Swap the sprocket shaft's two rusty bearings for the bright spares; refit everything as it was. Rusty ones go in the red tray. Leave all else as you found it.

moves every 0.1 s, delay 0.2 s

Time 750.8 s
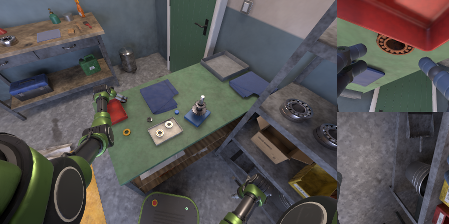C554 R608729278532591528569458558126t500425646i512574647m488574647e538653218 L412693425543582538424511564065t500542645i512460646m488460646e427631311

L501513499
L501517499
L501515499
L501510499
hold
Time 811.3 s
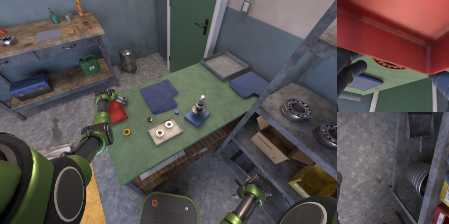C554 R608729278532591528569458558126t500425646i512574647m488574647e538653218 L412699425543582538424511564065t500542645i512460646m488460646e427630312

L501482498
L501487498
L501492499
hold
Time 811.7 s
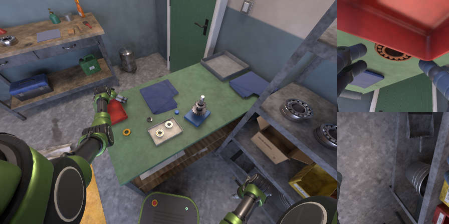C554 R608729278532591528569458558126t500425646i512574647m488574647e538653218 L412694424543582538424511564065t500542645i512460646m488460646e427631311

hold
hold
hold
L500506500
L501513500
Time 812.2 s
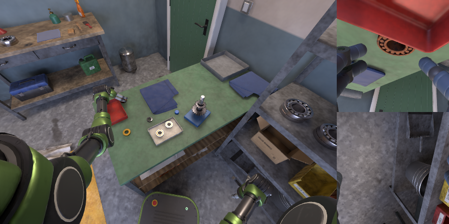C554 R608729278532591528569458558126t500425646i512574647m488574647e538653218 L412693424543582538424511564065t500542645i512460646m488460646e427631311

L501516500
L501514499
L501509499
hold
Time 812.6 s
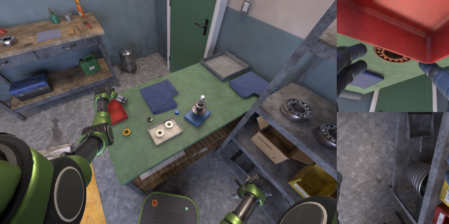C554 R608729278532591528569458558126t500425646i512574647m488574647e538653217 L412698425543582538424511564065t500542645i512460646m488460646e427630312

hold
hold
hold
L500493499t500499500
L500487499
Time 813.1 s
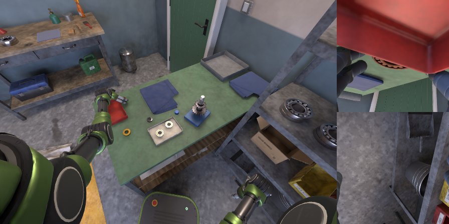C554 R608729278532591528569458558126t500425646i512574647m488574647e538653218 L412699425543582538424511564065t500542645i512460646m488460646e427629313

L500482499
L501483498
L501487498
hold
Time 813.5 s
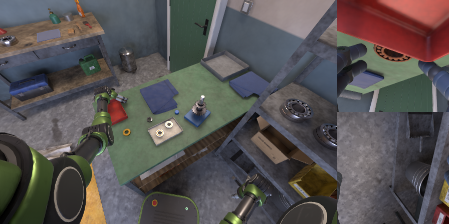C554 R608729278532591528569458558126t500425646i512574647m488574647e538653218 L412695425543582538424511564064t500541645i512460646m488460646e427631311

hold
hold
hold
L500506499
L500513499500501501500
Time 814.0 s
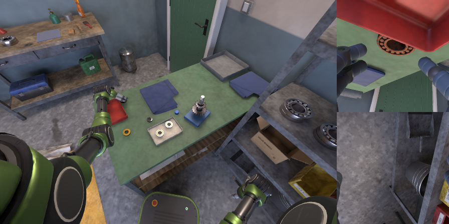C554 R608729278532591528569458558126t500425646i512574647m488574647e538653218 L412693425543582538424511564064t500541645i512460646m488460646e427631311

L500516498
L500514498
L500509498500500500500
L500504499
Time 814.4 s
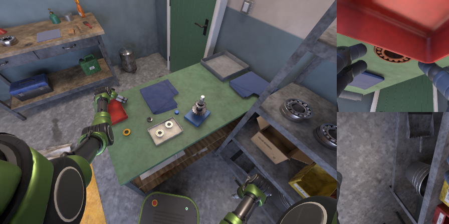C554 R608729278532591528569458558126t500425646i512574647m488574647e538653218 L412698425543582537424511564064t500541645i512460646m488460646e427630312

hold
hold
Lt500501500
hold
L501496499
